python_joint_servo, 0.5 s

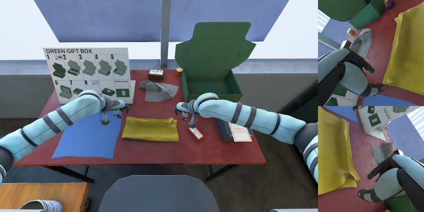R joints 43 47 -63 104 56 -56 43, 443 -102 882, 0 0 -100, 74 67 0, 17, tips 13 19 104, 13 60 105, 5 36 63. L joints 30 48 -43 100 69 -58 15, 459 175 879, 1 -1 -100, -71 70 -1, 17, tips 12 -19 104, 12 -60 105, 6 -36 62. Torso joints 343. Base. Head 0 52. Camera 87 0 1464, 58 0 -81, 0 -100 0
right.servo_j([0.747, 0.812, -1.095, 1.824, 0.979, -0.986, 0.743])
right.gripper.move(0.017)
right.move_thumb(0.013, 0.019, 0.104)
right.move_index(0.013, 0.060, 0.105)
right.move_middle(0.005, 0.036, 0.063)
left.servo_j([0.517, 0.834, -0.758, 1.752, 1.200, -1.014, 0.269])
left.gripper.move(0.017)
left.move_thumb(0.012, -0.019, 0.104)
left.move_index(0.012, -0.060, 0.105)
left.move_middle(0.006, -0.036, 0.062)
torso.move(0.343)
base.move(0.000, 0.000, 0.000)
head.move(-0.002, 0.909)

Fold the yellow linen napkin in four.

right.servo_j([0.694, 0.785, -1.070, 1.877, 0.878, -1.080, 0.908])
right.gripper.move(0.008)
right.move_thumb(0.013, 0.024, 0.104)
right.move_index(0.013, 0.056, 0.105)
right.move_middle(0.005, 0.036, 0.062)
left.servo_j([0.466, 0.829, -0.741, 1.822, 1.088, -1.053, 0.424])
left.gripper.move(0.007)
left.move_thumb(0.013, -0.024, 0.104)
left.move_index(0.013, -0.055, 0.105)
left.move_middle(0.006, -0.036, 0.061)
